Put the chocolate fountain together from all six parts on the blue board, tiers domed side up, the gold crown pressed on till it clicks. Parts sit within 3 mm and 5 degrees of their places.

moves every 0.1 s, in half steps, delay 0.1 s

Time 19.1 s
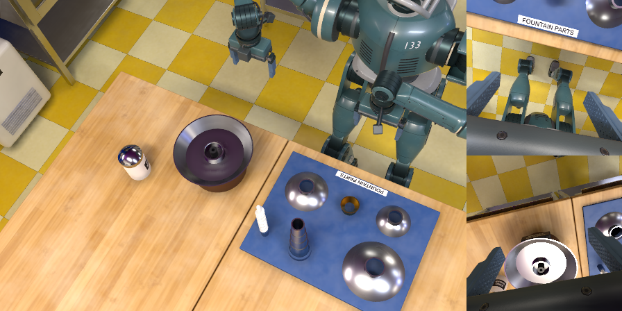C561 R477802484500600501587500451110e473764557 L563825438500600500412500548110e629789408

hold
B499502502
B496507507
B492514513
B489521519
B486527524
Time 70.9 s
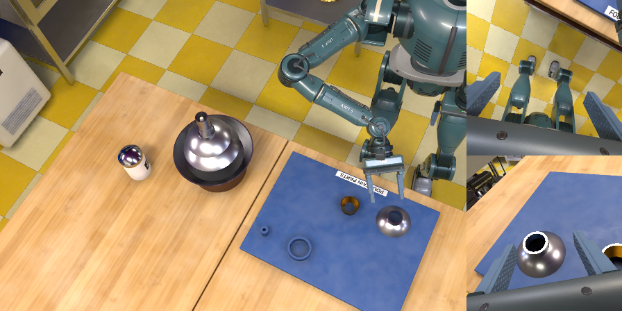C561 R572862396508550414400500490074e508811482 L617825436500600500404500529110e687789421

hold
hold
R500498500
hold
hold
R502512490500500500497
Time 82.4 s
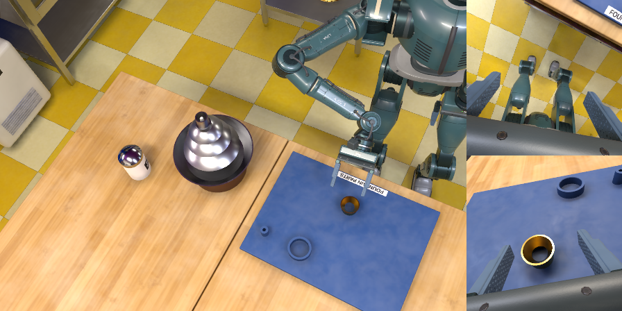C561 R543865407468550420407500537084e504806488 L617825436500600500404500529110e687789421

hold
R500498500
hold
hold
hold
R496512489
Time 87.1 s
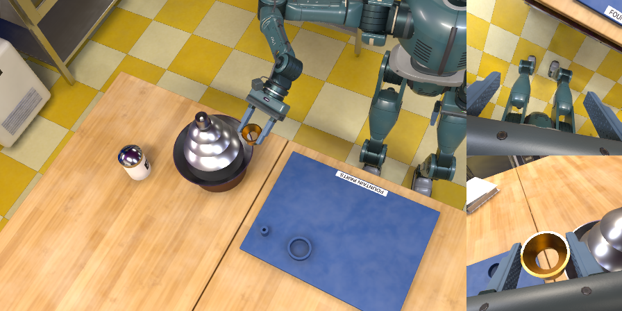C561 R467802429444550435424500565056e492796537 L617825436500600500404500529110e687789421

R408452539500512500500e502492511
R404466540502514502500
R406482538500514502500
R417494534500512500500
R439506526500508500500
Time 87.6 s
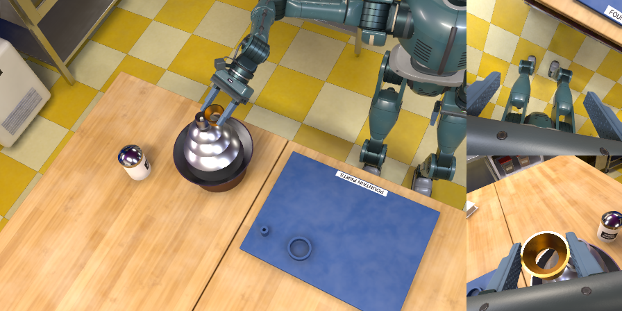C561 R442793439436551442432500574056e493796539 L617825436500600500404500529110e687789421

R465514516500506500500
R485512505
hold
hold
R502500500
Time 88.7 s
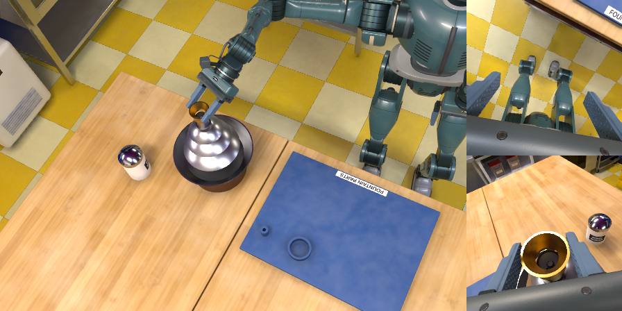C561 R436796443434551444435500576056e493798540 L617825436500600500404500529110e687789421

R500522500
hold
hold
R502500500
hold
hold
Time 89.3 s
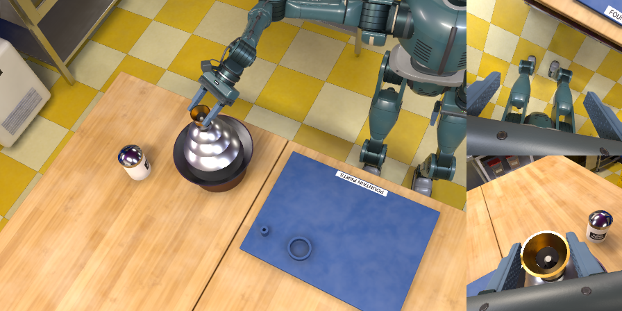C561 R436800443434551444435500576057e493799541 L617825436500600500404500529110e687789421

hold
R500500500500500500511
hold
hold
hold
R504492503
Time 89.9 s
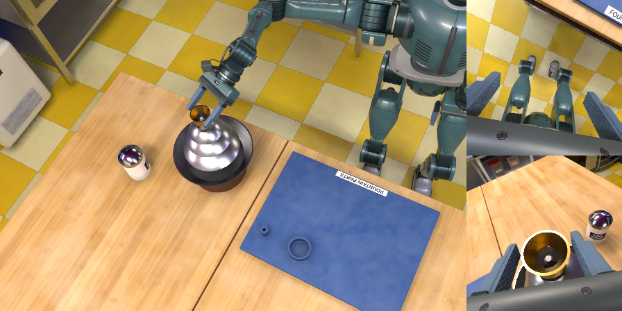C561 R436800443434551444435500576068e493799541 L617825436500600500404500529110e687789421

R509476508
R510470510
R505478505
R502488500
hold
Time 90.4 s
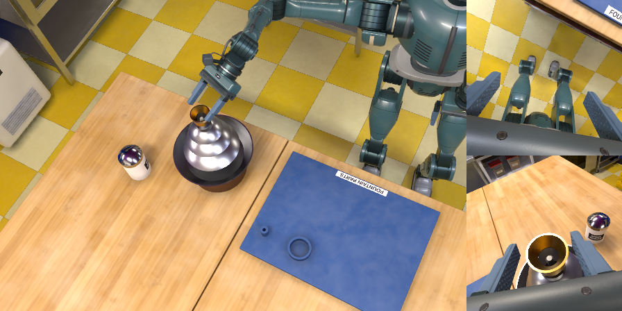C561 R438794444434551444435500576068e493798541 L617825436500600500404500529110e687789421

hold
R500500500500500500479
hold
hold
hold
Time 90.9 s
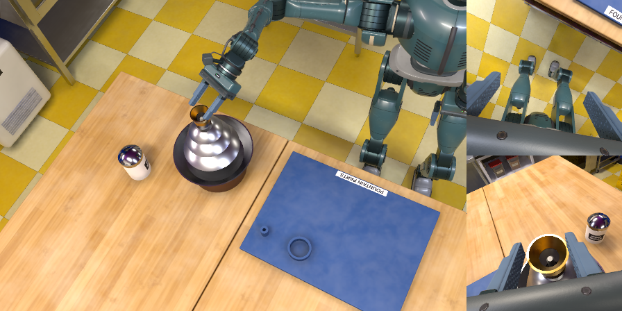C561 R438794444434551444435500576046e493798541 L617825436500600500404500529110e687789421

R500502500
R498512500
R498524500
R496530497
R493542495
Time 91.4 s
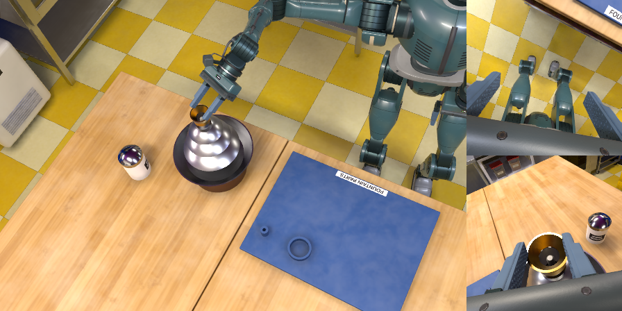C561 R438796444434549443435500576047e493799541 L617825437499600500404500529110e687789421

R489552496
R487562496
R487562496
hold
hold
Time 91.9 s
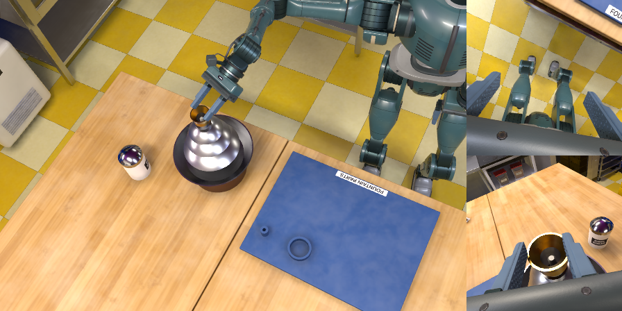C561 R438796444432545441435500576047e493800542 L618825437499600499404499529110e687789421

R488546498
R490530500
R494512501
R495498503
R498492502
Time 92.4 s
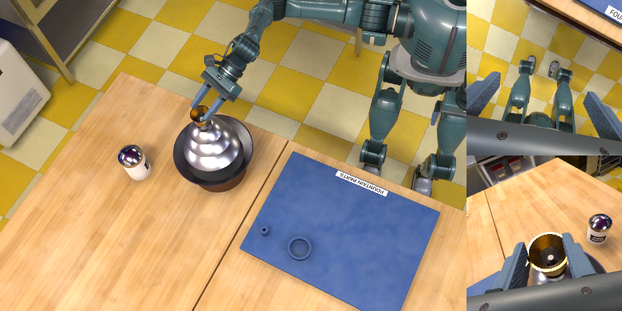C561 R438796444434550443435500576046e493799541 L617825436500600500404500529110e687789421

R500490502502500498522
R502492500
hold
hold
hold
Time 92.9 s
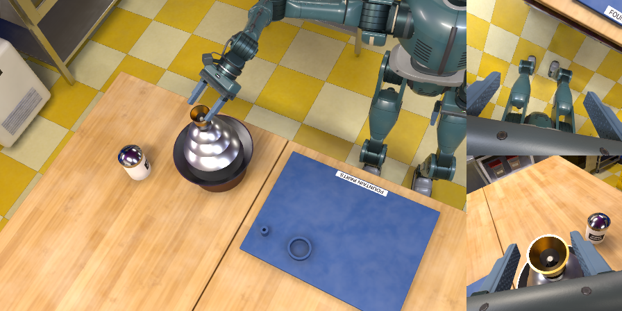C561 R438794444434551444435500576068e493798541 L617825436500600500404500529110e687789421

hold
R500502500
R496510497
R493522495
R491526494
R493524495
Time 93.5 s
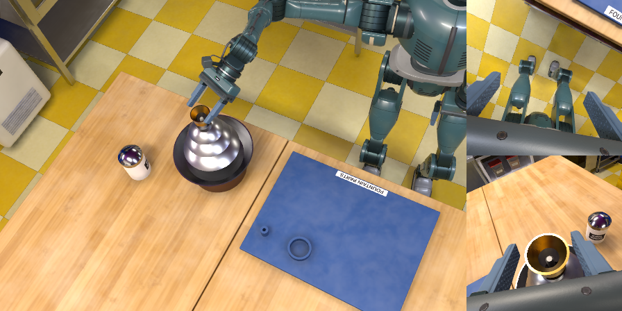C561 R436798443434551444435500576068e493799541 L617825436500600500404500529110e687789421

R496516497
R498506498
hold
R500500500500500500460
R500500500500500500460
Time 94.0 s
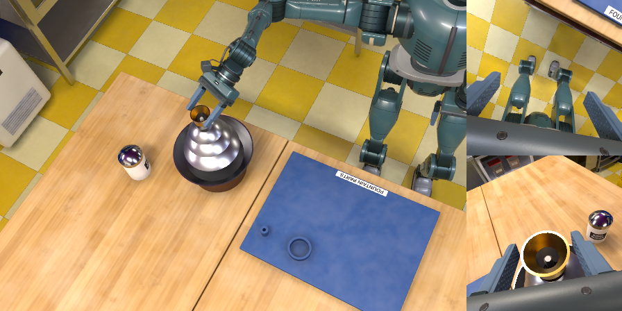C561 R436800443434551444435500576063e492799541 L617825436500600500404500529110e687789421

R500500500500500500460
R500500500500500500490
R500498500500500500490
R500494500500500500490
R500488500
hold
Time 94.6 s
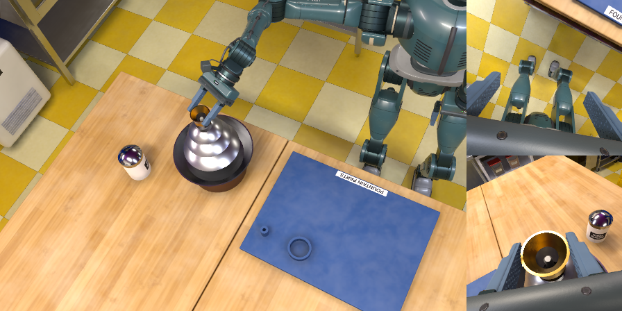C561 R435800443435551444435500576056e492799540 L616825436500600500404500529110e687789421

hold
hold
R504492501
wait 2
R502494500500500502500
hold
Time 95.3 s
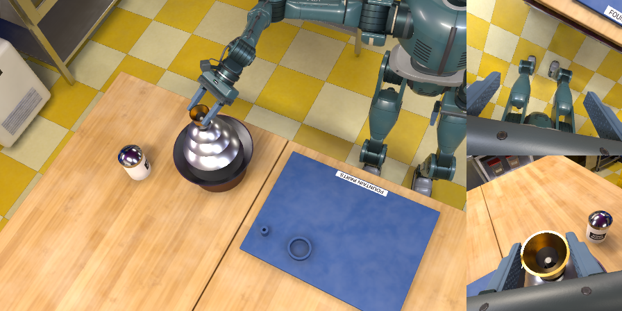C561 R436799443434551444435500576056e492799540 L616825436500600500404500529110e687789421

R502496500
R502498500500500500508
R502504500
R502508500
R502506502
hold
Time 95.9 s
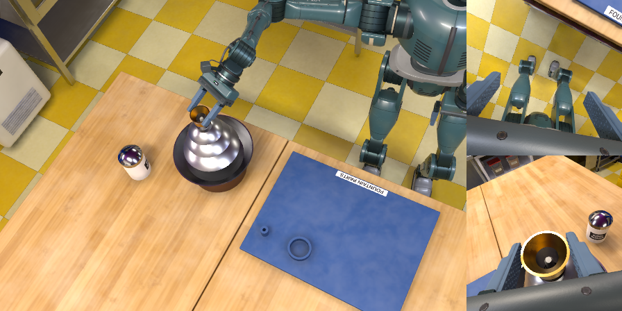C561 R436800442434551444435499576056e492799540 L617825436500600500404500529110e687789421

R500504500500500500500
R500504500
hold
hold
R500504500500500498516
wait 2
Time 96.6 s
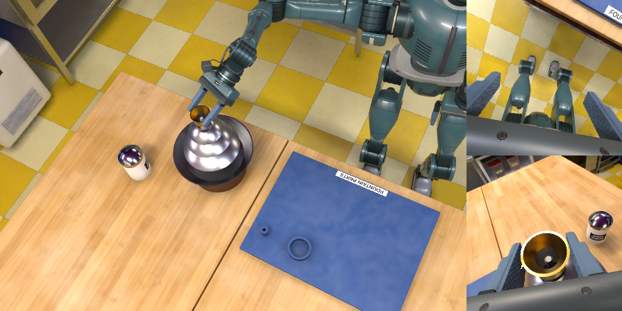C561 R436800443434550444435500576063e492799541 L617825437500600500404500529110e687789421

hold
R502498502
R510494510
R523490520500500502506
R540484536
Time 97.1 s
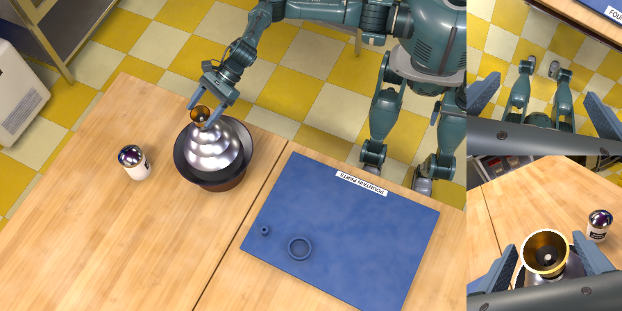C561 R437800444434551444435500576074e493801543 L617825436500600500404500529110e687789421

R554478548500500500505
R561474555
R560476553
R548482541
R532488528
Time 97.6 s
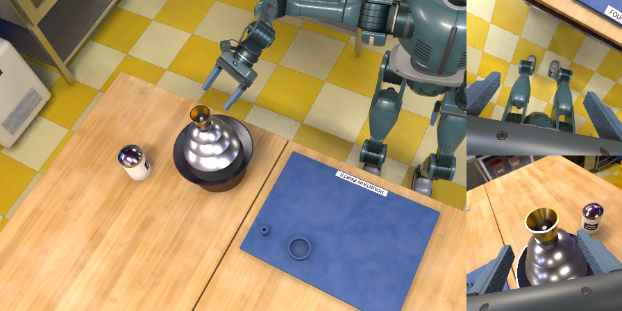C561 R452794456434550444435500576083e494807551 L617825437500600500404500529110e687789421

R516494513
R505498505
hold
hold
hold
